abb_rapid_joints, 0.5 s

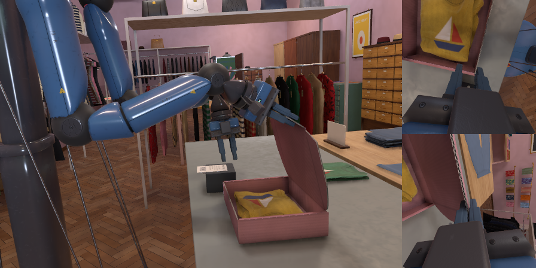R joints -6 -3 113 3 -50 -89, 599 -149 306, 85 14 -50, 51 -1 86, 7. L joints -14 5 97 12 -93 -75, 474 72 159, 9 -24 -97, -100 -1 -9, 27. Torso joints 843. Base. Camera 325 -892 430, 6 98 -19, 99 -8 -7
T_ROB_R: MoveAbsJ [-6.2,-2.8,112.9,3.3,-50.3,-88.5], vmax, fine, tool0;
T_ROB_R: g_MoveTo 6.9;
T_ROB_L: MoveAbsJ [-13.6,4.7,96.6,12.2,-92.9,-75.2], vmax, fine, tool0;
T_ROB_L: g_MoveTo 26.6;
Set_torso [843.5];
Set_base [0.0,0.0,0.0];

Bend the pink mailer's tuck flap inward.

T_ROB_R: MoveAbsJ [-6.5,-2.9,112.8,2.4,-49.6,-88.1], vmax, fine, tool0;
T_ROB_R: g_MoveTo 4.2;
T_ROB_L: MoveAbsJ [-21.3,6.9,86.2,9.3,-88.9,-69.9], vmax, fine, tool0;
T_ROB_L: g_MoveTo 23.6;
